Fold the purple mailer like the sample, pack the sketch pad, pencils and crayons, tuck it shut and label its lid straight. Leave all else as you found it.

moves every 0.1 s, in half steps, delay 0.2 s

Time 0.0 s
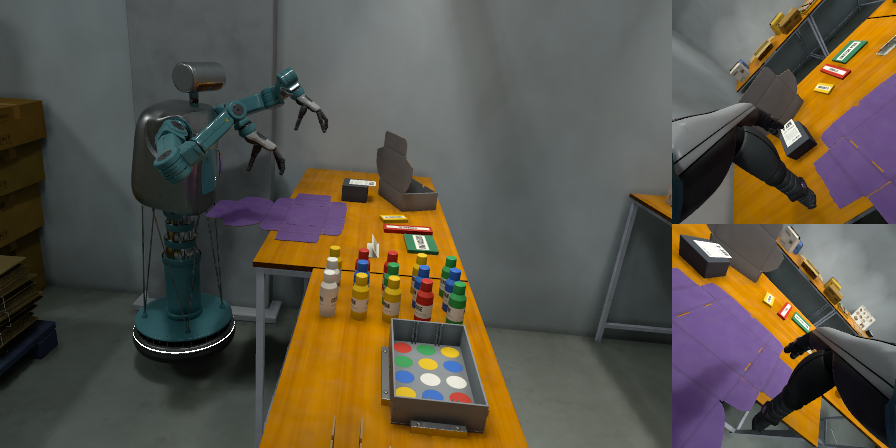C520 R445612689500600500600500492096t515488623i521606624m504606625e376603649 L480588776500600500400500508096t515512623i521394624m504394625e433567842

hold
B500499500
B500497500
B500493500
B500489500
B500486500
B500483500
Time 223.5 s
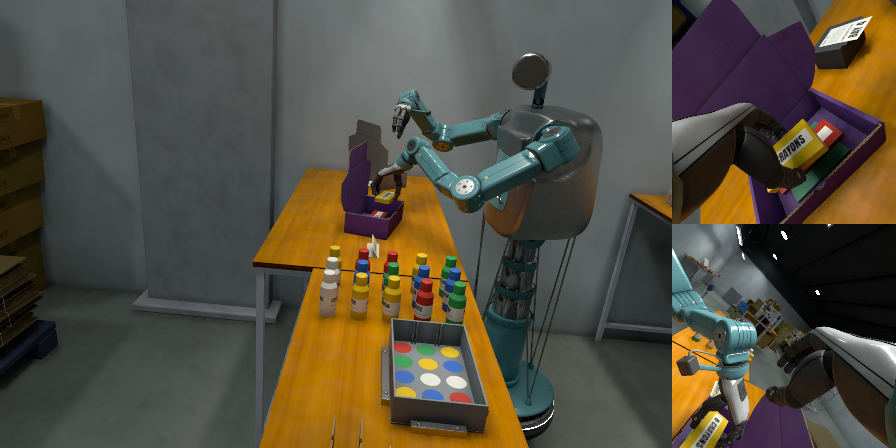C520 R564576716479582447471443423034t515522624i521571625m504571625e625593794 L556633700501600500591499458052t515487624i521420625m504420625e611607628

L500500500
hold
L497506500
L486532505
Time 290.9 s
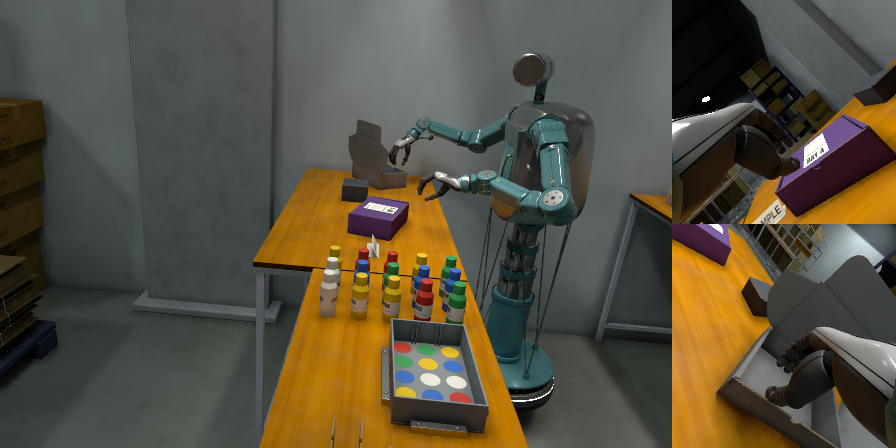C520 R587636854490599496410489458034t515522624i521572626m504572625e680604854 L591627689436574518571567479018t515470625i521437625m504437625e677608611

B494480511
B497490505
hold
hold
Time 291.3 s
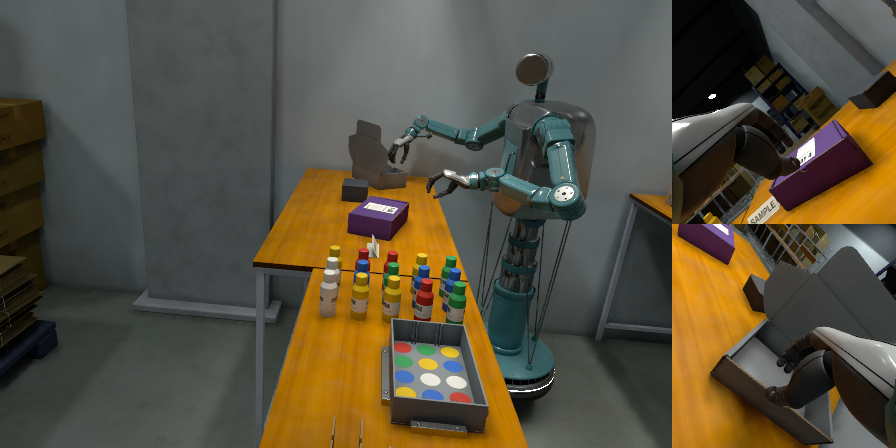C520 R586636861491599495412489453034t515522624i521572626m504572625e679604866 L599627697435574515572567483018t515470625i521437625m504437625e689608623

hold
hold
hold
hold
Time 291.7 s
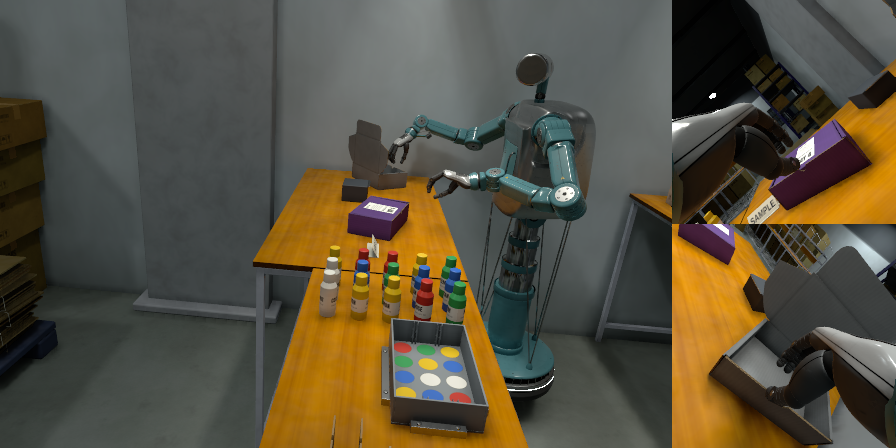C520 R586636861491599495412489453034t515522624i521572626m504572625e679604866 L599627697435575515573567483018t515470625i521437625m504437625e689608624

R501504499
R507530499500502500500
R511558498
R509566498
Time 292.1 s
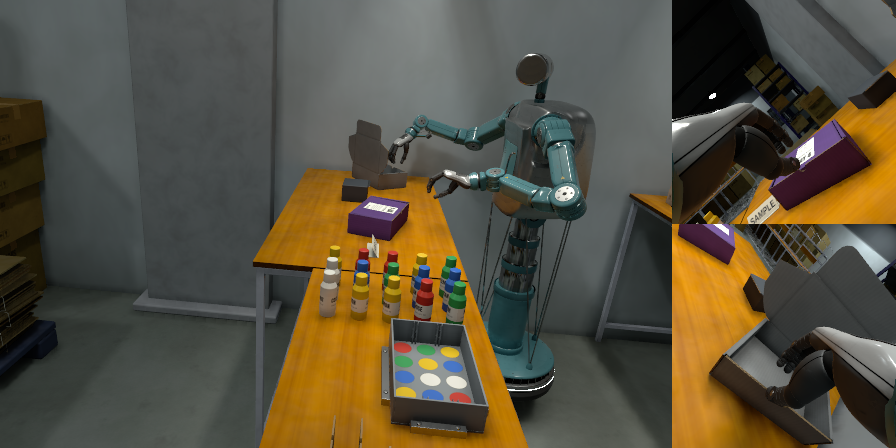C520 R586636861491599495412489453034t515522624i521572626m504572625e679604866 L599627697435575515573567483018t515470625i521437625m504437625e689608624

R501554499
R500532500
hold
hold
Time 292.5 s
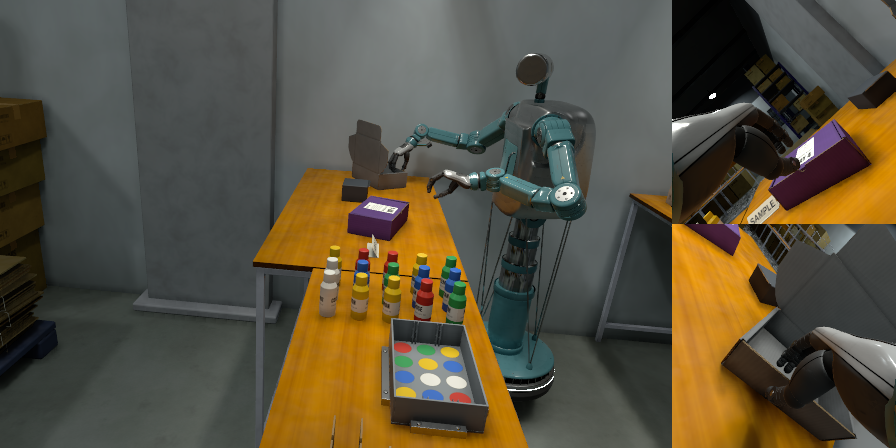C520 R588648860491599495412489454034t515522624i521572626m504572625e682608864 L599627697435575515573567483018t515470625i521437625m504437625e689608624

hold
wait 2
R499500499
hold
hold
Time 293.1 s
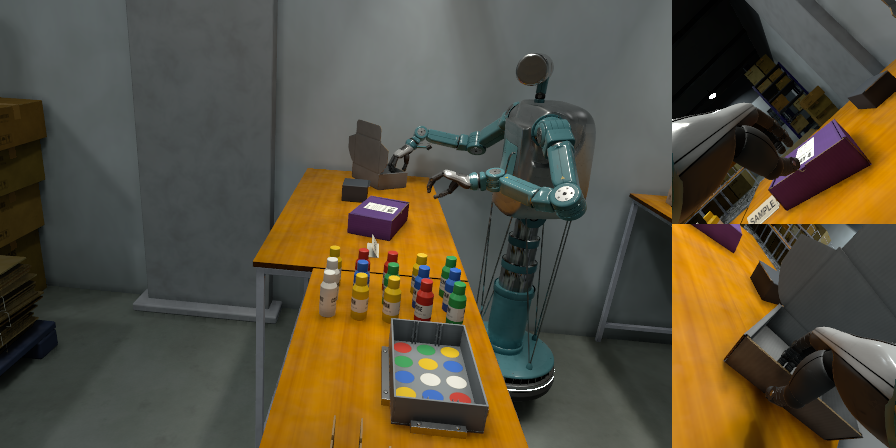C520 R588649860491599495412489454034t515522624i521572626m504572625e682609864 L599627697435575515573567483018t515470625i521437625m504437625e689608624

hold
Rt500504500i500494500m500495500
hold
Rt500504500i500493500m500495500
Rt500504500i500493500m500495500
Rt500504500i500493500m500495500
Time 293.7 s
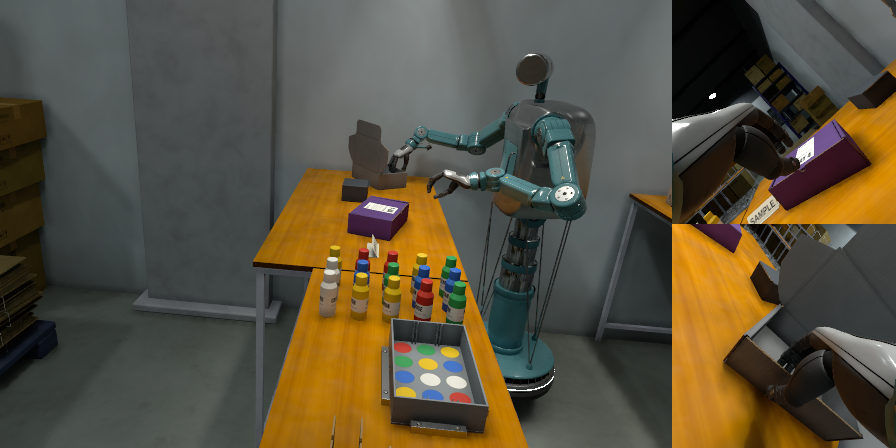C520 R588649860491599495412489454028t515525624i521567626m504568625e682609864 L599627697435575515573567483018t515470625i521437625m504437625e689608624

Rt500504500i500493499m500495500
Rt500504500i500493499m500495500
Rt500504500i500494500m500495500
Rt499504500m500495500
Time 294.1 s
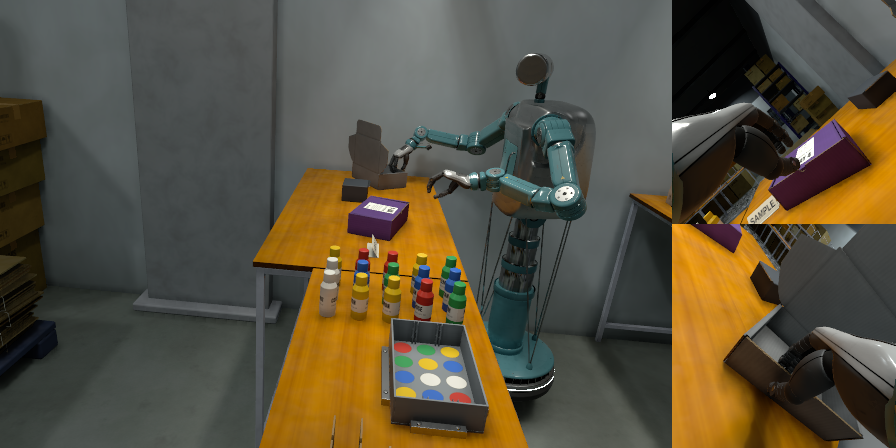C520 R588649860491599495412489454016t516530624i521559626m504562625e682609864 L599627697435575515573567483018t515470625i521437625m504437625e689608624

Rt499504500i500495500m500495500
Rt500504500m500495500
Rt500505500i500499499m500495499
Rt500505500
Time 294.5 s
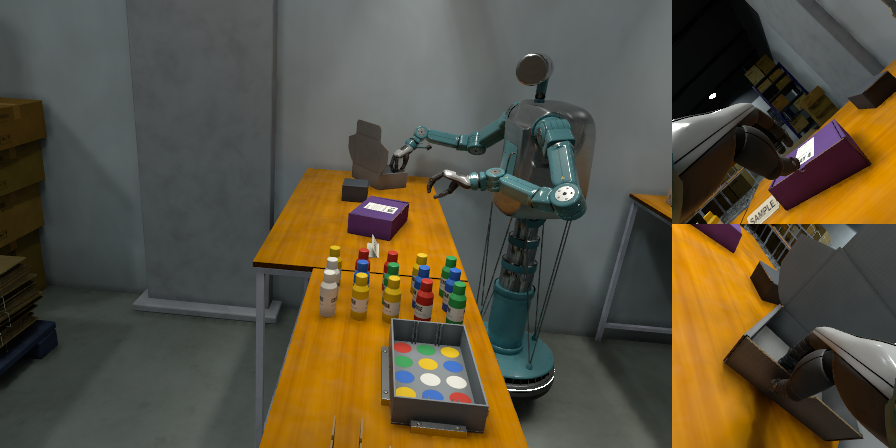C520 R588649860491599495412489454006t515534624i522553626m504556626e682609864 L599627697435575515573567483018t515470625i521437625m504437625e689608624

Rt500503499i499496499m500499500
Rt501510496i499490497m500497498
Rt502516494i498486495m500495497
Rt502517493m500495497
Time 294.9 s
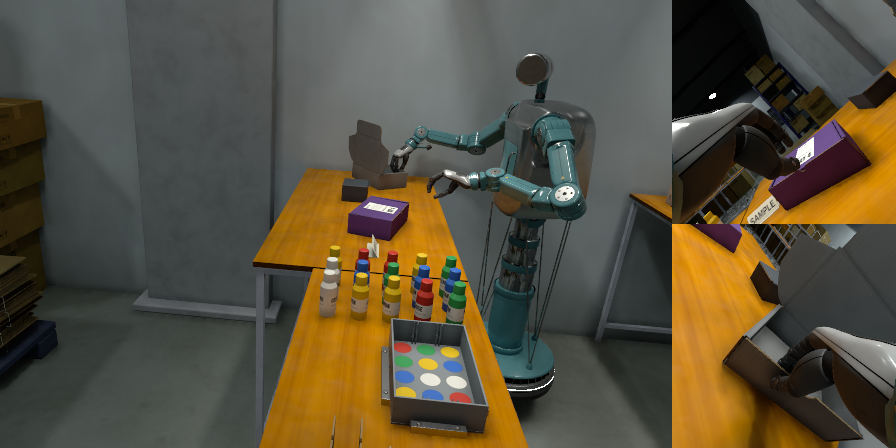C520 R588649860491599495412489454000t515537625i521552626m504553625e682609864 L599627697435575515573567483018t515470625i521437625m504437625e689608624

Rt502518493i499487494m500495497
Rm500495498
Rt502517494
Ri497487495
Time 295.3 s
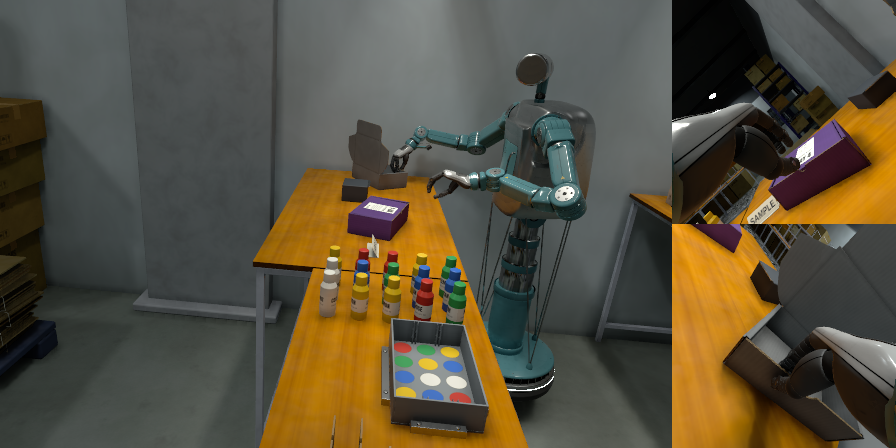C520 R588649860491599495412489454000t515538624i520550625m504552624e682609864 L599627697435575515573567483018t515470625i521437625m504437625e689608624

hold
hold
R505500485
R510500467
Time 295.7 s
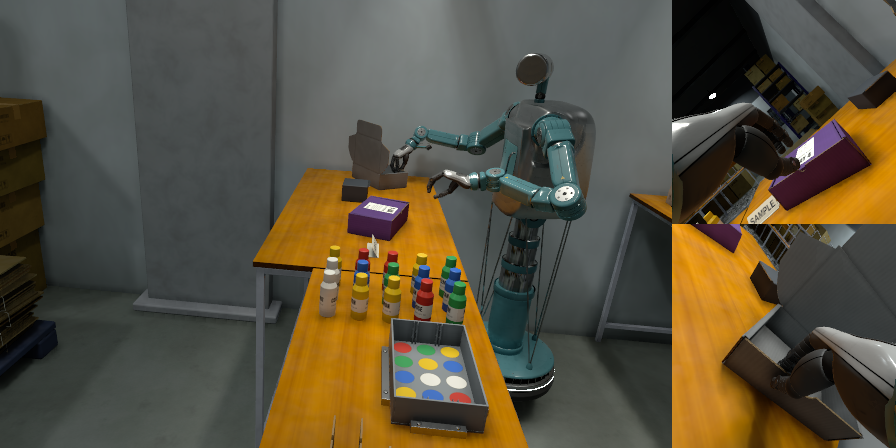C520 R588649860491599495412489454000t515538624i521550625m504551625e682609864 L599627697435575515573567483018t515470625i521437625m504437625e689608624

R515500446
R520500430
R522500423
R521500425
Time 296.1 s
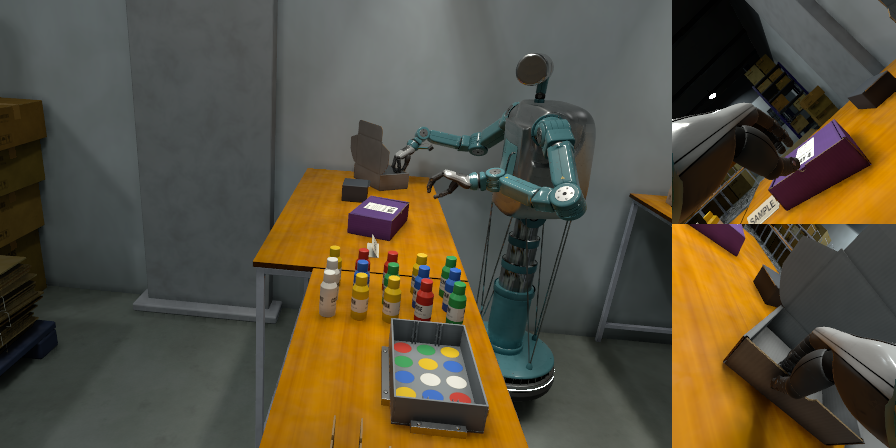C520 R590649854491599495412490454000t515537624i521550625m504551625e685610864 L599627697435575515573567483018t515470625i521437625m504437625e689608624

R522500426
R523500425
R522500423
R521500425
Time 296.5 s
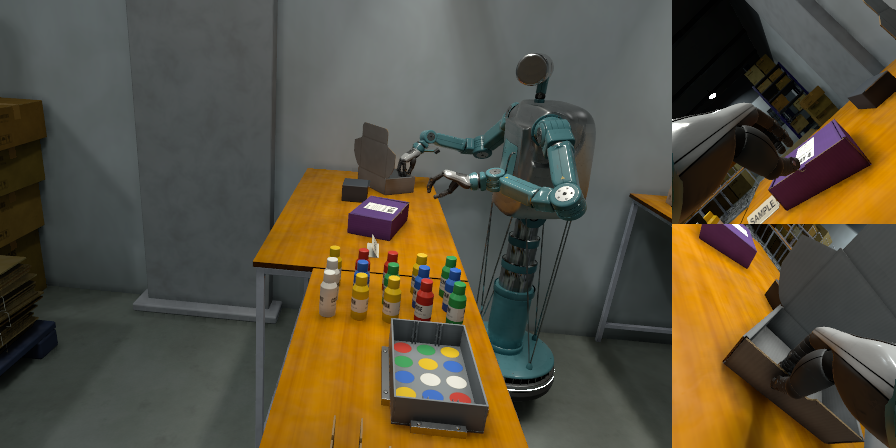C520 R594649838491599495412489454000t515537624i521549625m504551625e689614863 L599627697435575515573567483018t515470625i521437625m504437625e689608624

R521500425
R522500426
R522500423
R522500423
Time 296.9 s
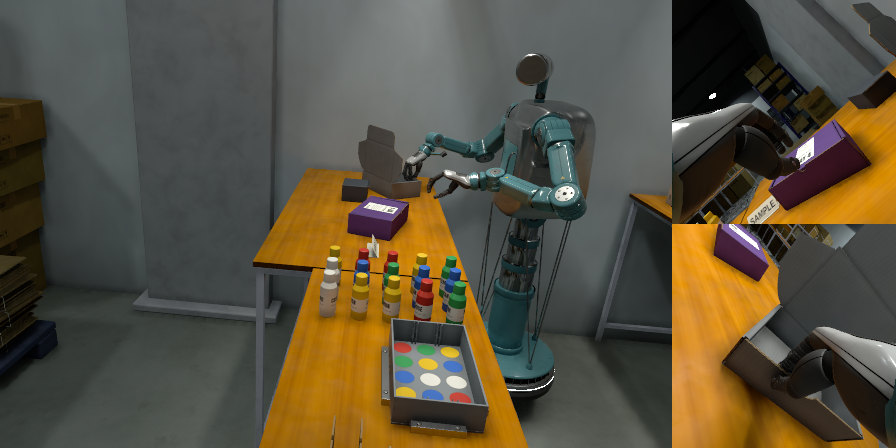C520 R599649821490599495412489454000t515537624i521549625m504551625e690618860 L599627697435575515573567483018t515470625i521437625m504437625e689608624

R521500425
R522500426
R522500423
R522500423
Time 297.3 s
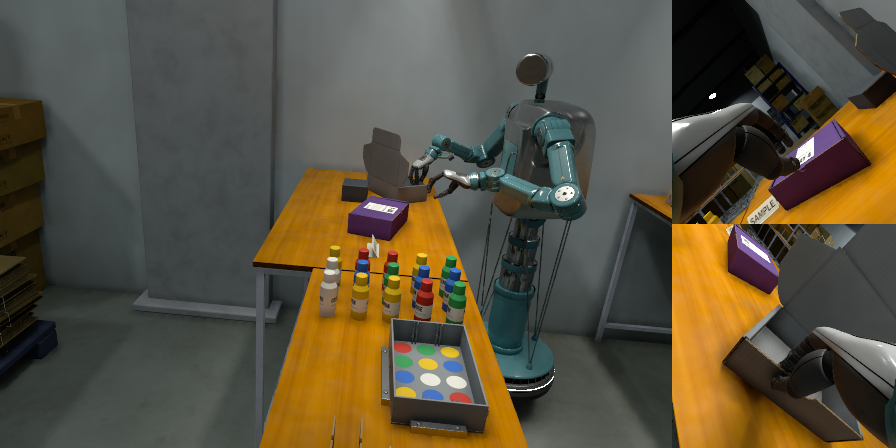C520 R604649805491599495412490454000t515537624i521549625m504551625e689623854 L599627697435575515573567483018t515470625i521437625m504437625e689608624

R521500425
R521500427t501519493i499488495
R518500440
R512500457
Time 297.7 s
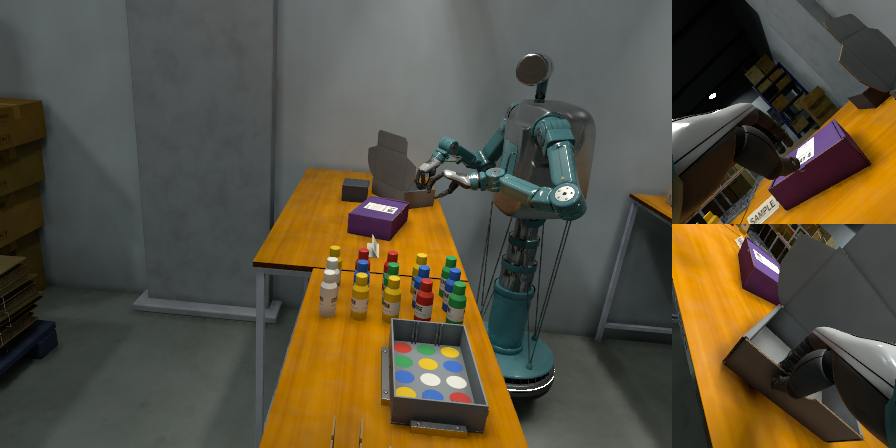C520 R609649789491599495412489454000t515537624i521549625m504551625e687629845 L599627697435575515573567483018t515470625i521437625m504437625e689608624

R507500478
hold
hold
hold
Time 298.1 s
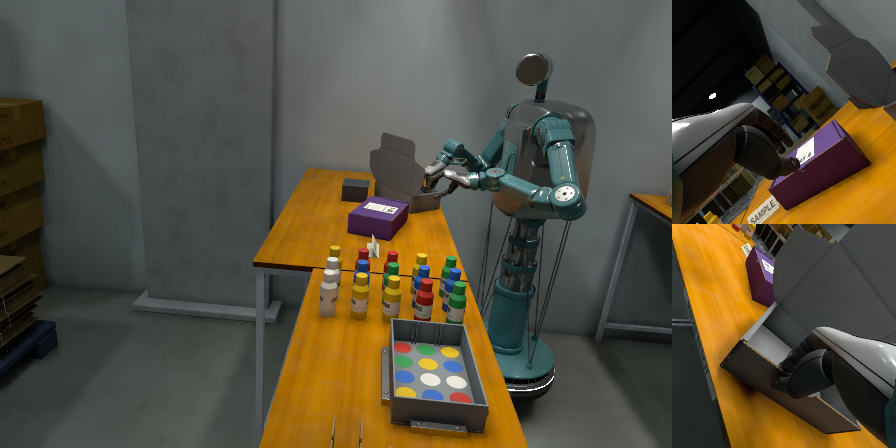C520 R611649779491599495412490454000t514537624i520549625m504551625e686632839 L599627697435575515573567483018t515470625i521437625m504437625e689608624

hold
R500500500500506500500
R500500500500510500500
R499500499500516500500
R499500499500520500500
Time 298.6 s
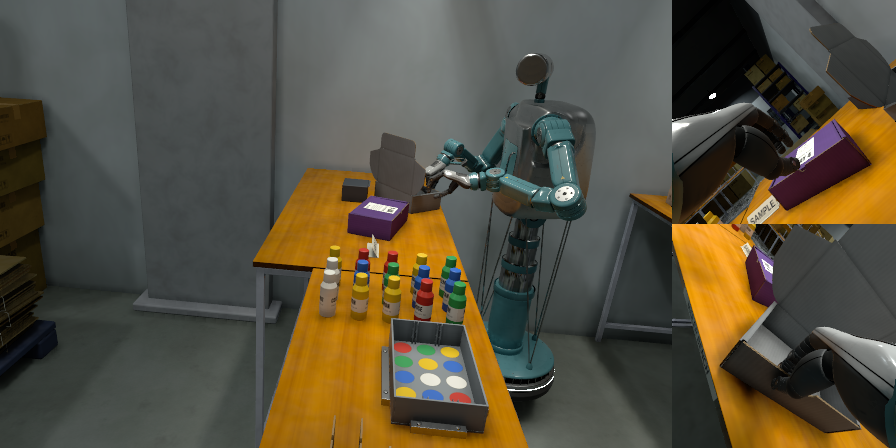C520 R611649779491599495411490455000t514537624i520549625m504551625e686632838 L599627697435575515573567483018t515470625i521437625m504437625e689608624

R499500499500524500500t503519493i500490496
R499500499500524500500
R500500497500520500500
R500500497500514500500i498492497m501493497
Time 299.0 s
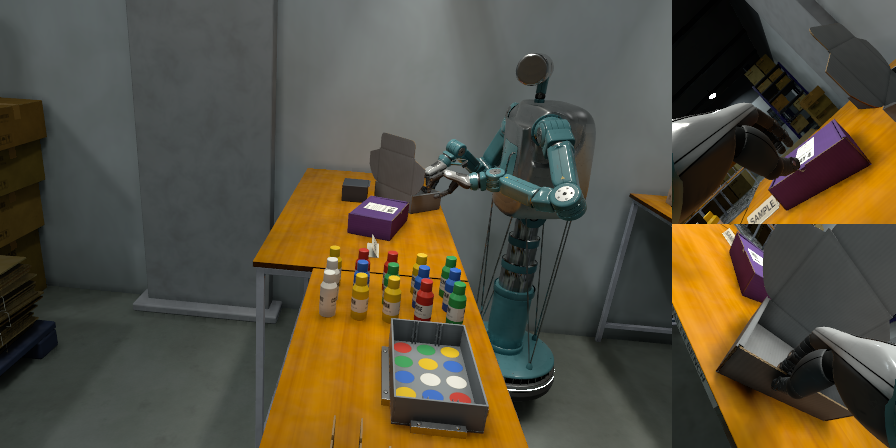C520 R611649779490599497406490468000t513537624i521548625m504552625e687634834 L599627697435575515573567483018t515470625i521437625m504437625e689608624

R500500500500510500500
R500500500500506500500
R500500500500504500500
Rt505519493m500492496
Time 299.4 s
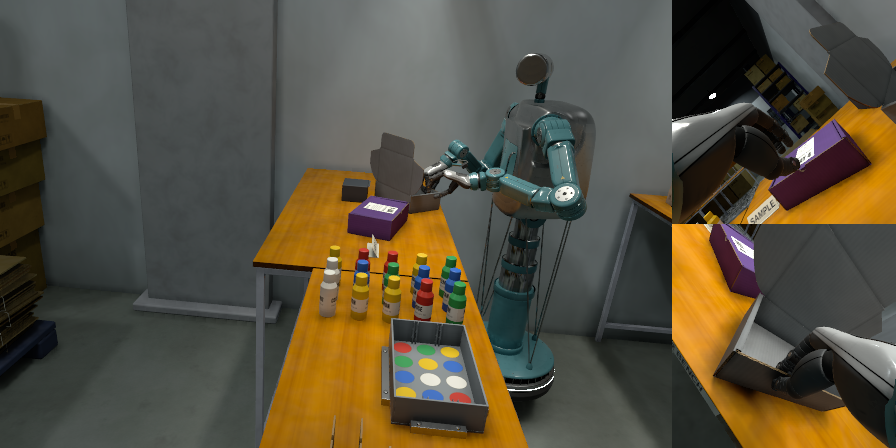C520 R611649779490599498403490479000t513537624i521548625m504553626e688636830 L599627697435575515573567483018t515470625i521437625m504437625e689608624

hold
hold
R500500500500506500500
R500500500500510500500
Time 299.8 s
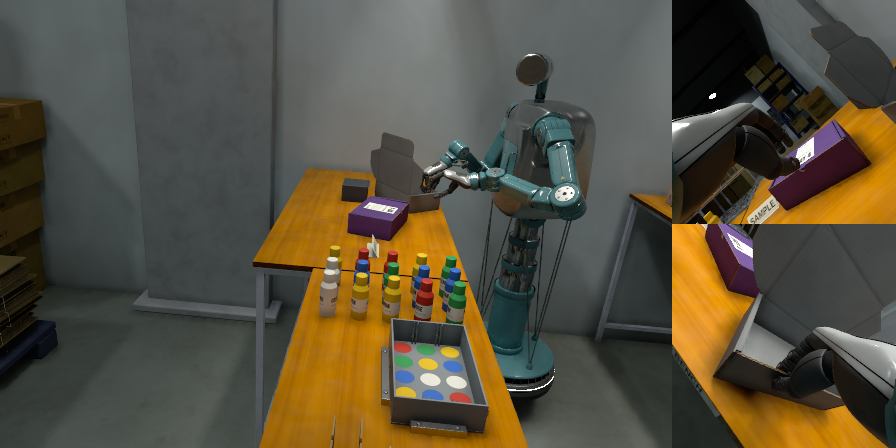C520 R611649779490599498402490481000t513537624i521548625m504553626e688636829 L599627697435575515573567483018t515470625i521437625m504437625e689608624

R501500499500516500500
R501500499500520500500
R501500499500520500500
R501500499500520500500t506519493
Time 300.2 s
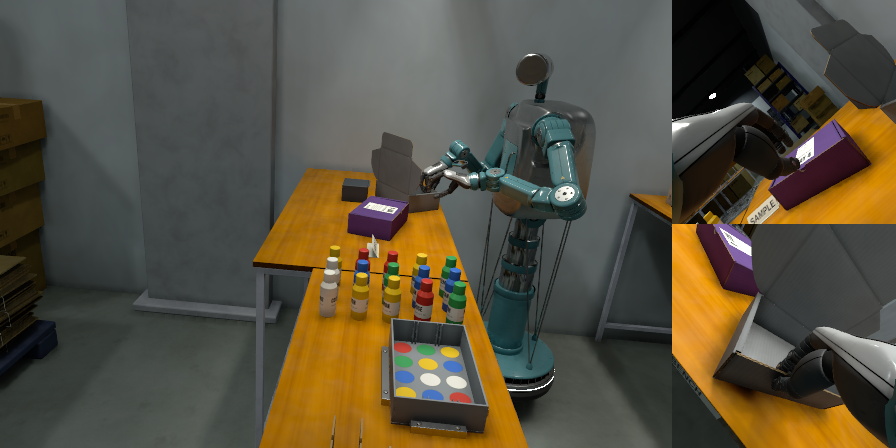C520 R611649779490599499401490487000t513537624i521548625m504554626e688637827 L599627697435575515573567483018t515470625i521437625m504437625e689608624

R501500499500516500500
R500500500500510500500
R500500500500506500500
hold
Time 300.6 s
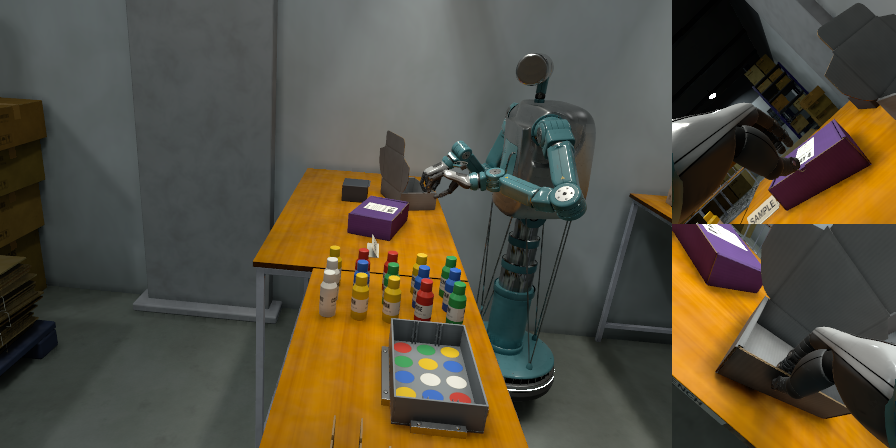C520 R612649779490599500401490501000t514537624i521548625m504553626e689638822 L599627697435575515573567483018t515470625i521437625m504437625e689608624

hold
Rt504515494i499494497m501494497 Lt500503500i500497500m500497500
Rt501505498i500498499m500498499 Lt500508500i500491500m500491500
Rt500499500i500501500m500501500 Lt500513500i500486500m500486500
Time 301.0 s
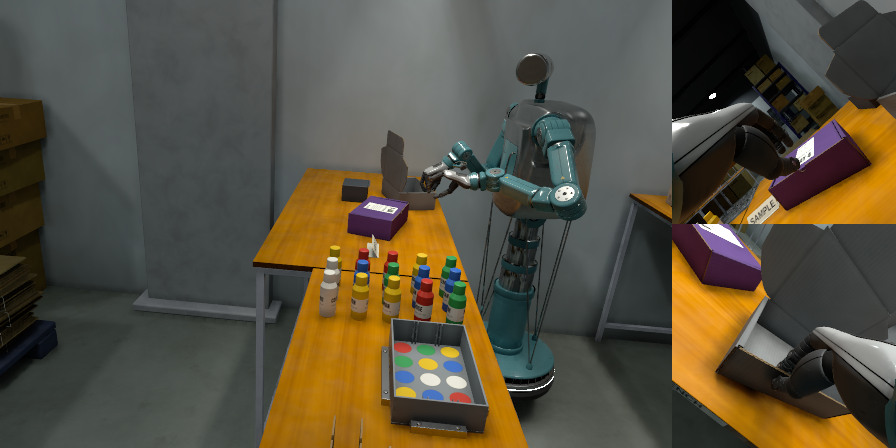C520 R612649779490599500401490504000t514537624i521548625m504553626e689638821 L599627697435575515573567483018t515470625i521437625m504437625e689608624

Rt500498500 Lt500516500i500484500m500484500
Rt500498500i500501500m500502500
Rt500498500i500502500m500502500
Rt501495500i500507500m500506500
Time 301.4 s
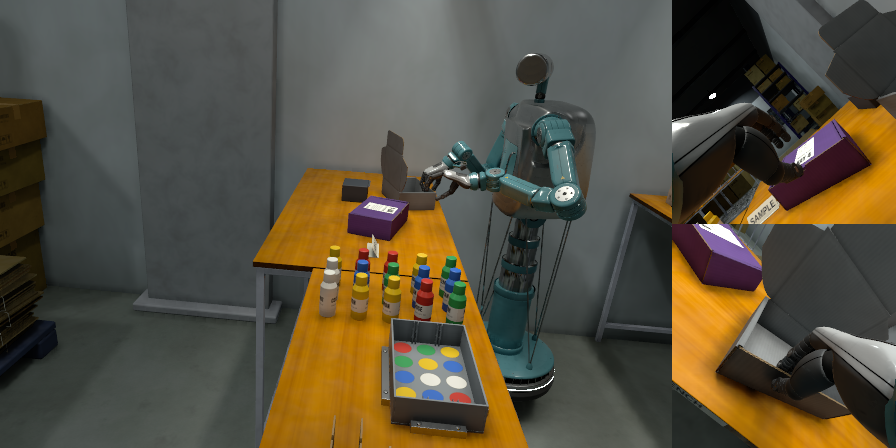C520 R612649779490599500401490503002t513535624i521550625m504554626e689638821 L599627697435575515573567483044t515482625i521423625m504423625e689608624

Rt501490500i500515500m500511500
Rt501486500i500520500m500514499
Rt501484500i500520500m500515499
Ri500514500m500513500
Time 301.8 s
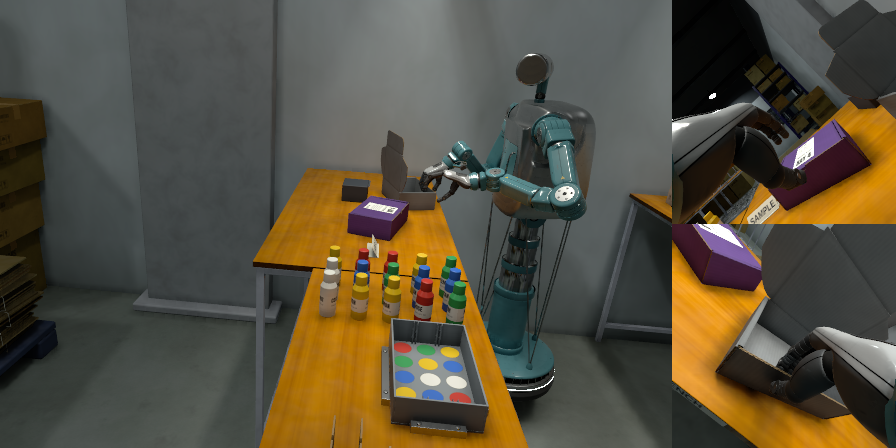C520 R612649779490599500401490504014t514530624i521557625m504560626e689638821 L599627697435575515573567483056t515488625i521418625m504418625e689608624

Rt501495500
Ri500503500
hold
hold
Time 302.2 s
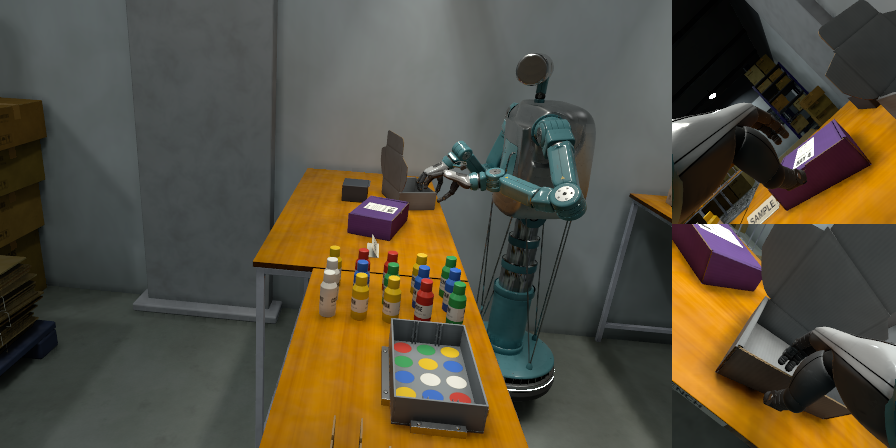C520 R612649779490599500401490504047t515515624i521577625m504577625e689638821 L599627697435575515573567483056t515488625i521418625m504418625e689608624

hold
R500498500
R500482500
R500462503500498500500
R501440507502490496500
R502428514502480490500
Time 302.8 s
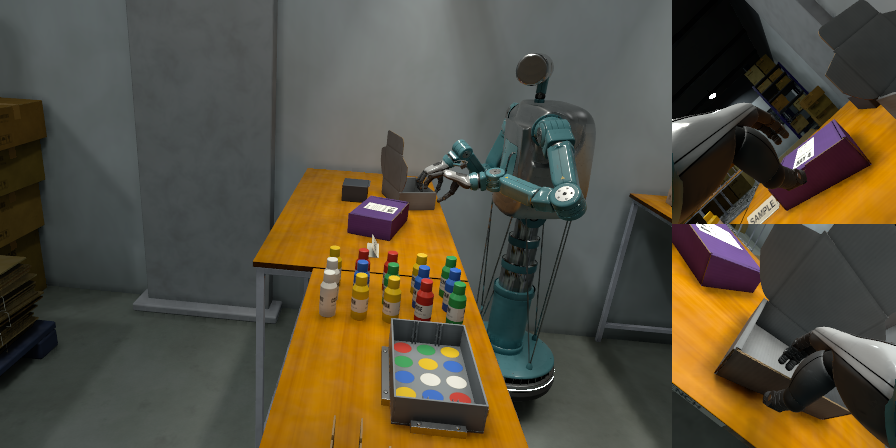C520 R612647779490599500401490503048t515515624i521578625m504578625e688638821 L599627697435575515573567483056t515488625i521418625m504418625e689608624

R507436526502474487500
R512450537501472486500
R515460543501470486500
R512464540502472487500e473476541
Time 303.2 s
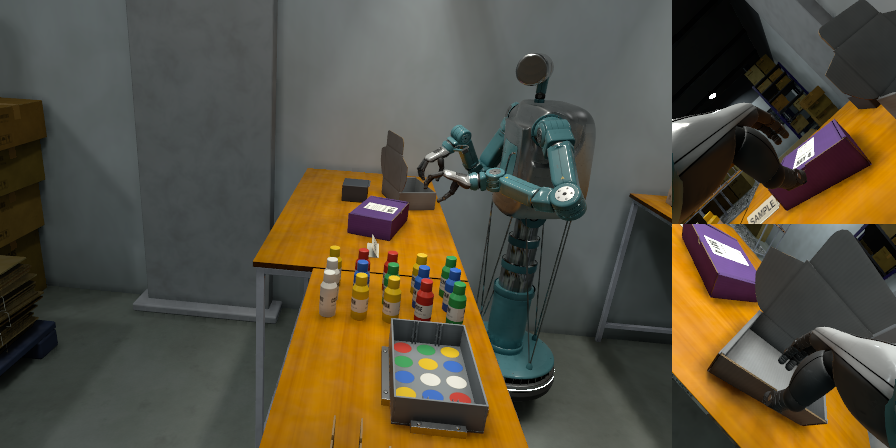C520 R613633783496600500401496488048t515515624i521578625m504578625e679635822 L599627697435575515573567483056t515488625i521418625m504418625e689608624

R507478523502482493500e480480532
R502492509
hold
hold
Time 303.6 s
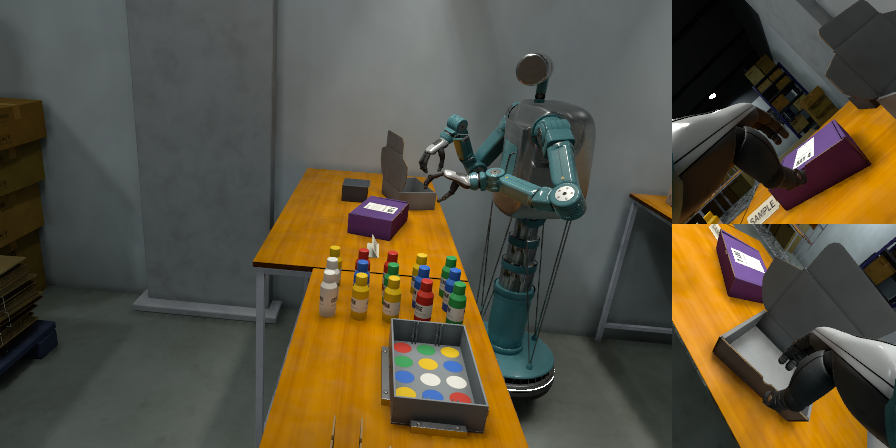C520 R615627790503600501404503472048t515515624i521578625m504578625e673630829 L599627697435575515573567483056t515488625i521418625m504418625e689608624

hold
hold
L499500499
R501502499
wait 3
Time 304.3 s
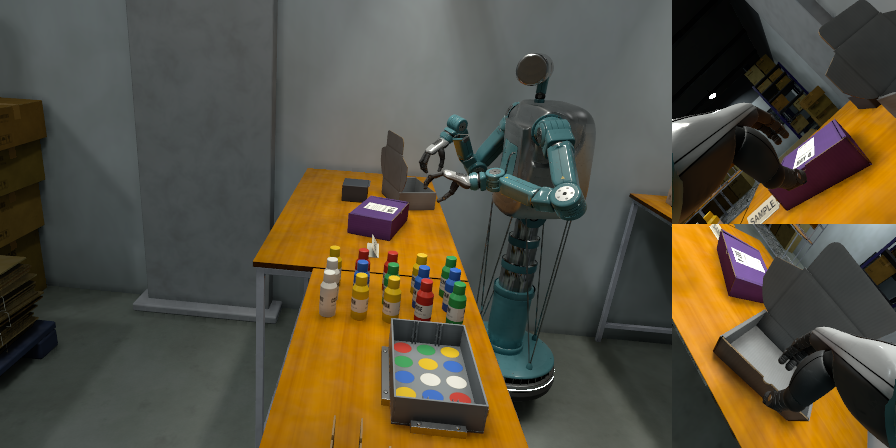C520 R616628789503600501404503472048t515515624i521578625m504578625e673630830 L599627697435575515573567483056t515488625i521418625m504418625e689608624

hold
hold
hold
hold
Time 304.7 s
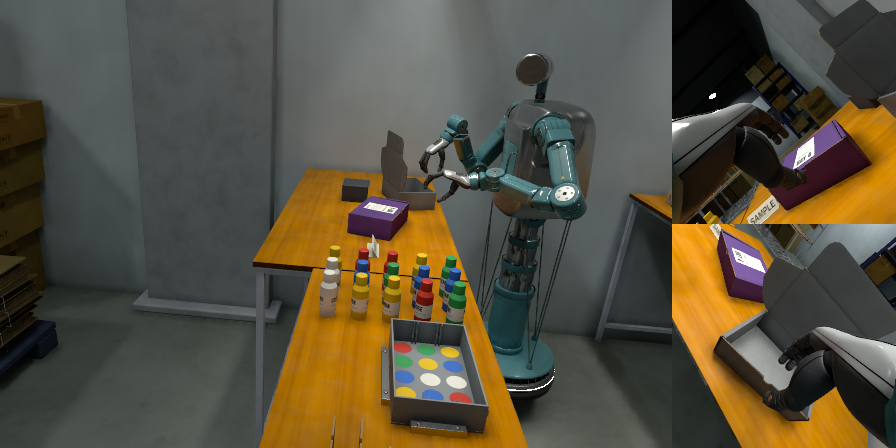C520 R616628789503600501404503472048t515515624i521578625m504578625e674630830 L599627697435575515573567483056t515488625i521418625m504418625e689608624

hold
hold
hold
hold
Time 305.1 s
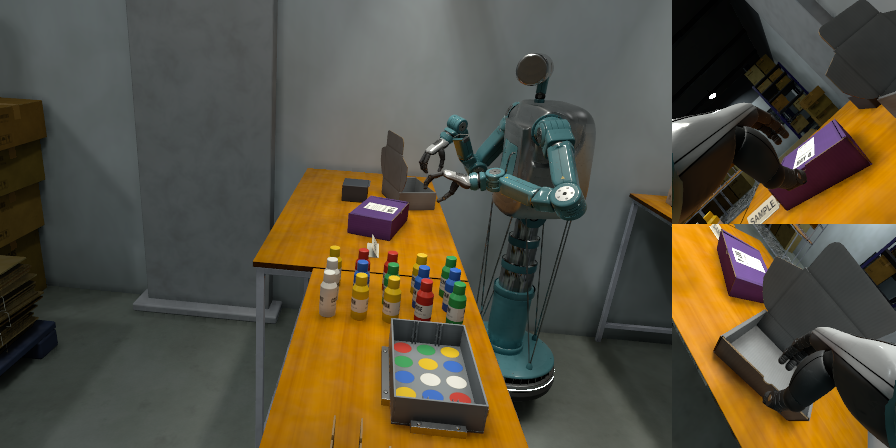C520 R616628789503600501404503473048t515515624i521578625m504578625e674630830 L599627697435575515573567483056t515488625i521418625m504418625e689608624

done
